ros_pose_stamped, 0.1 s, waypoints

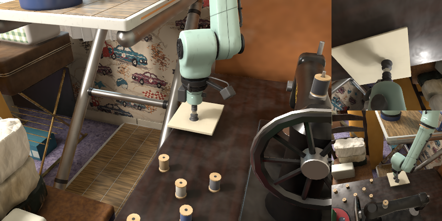R 324 388 711, 0 0 -100, 100 -3 0, 0. Camera 964 565 1138, -79 -32 -52, -36 93 -2
pose: {position: {x: 0.3243, y: 0.3877, z: 0.7109}, orientation: {x: -0.718, y: -0.696, z: -0.001, w: 0.002}}
gripper: {position: 0.0000}

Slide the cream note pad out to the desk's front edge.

pose: {position: {x: 0.2369, y: 0.3601, z: 0.7067}, orientation: {x: -0.718, y: -0.696, z: -0.003, w: 0.002}}
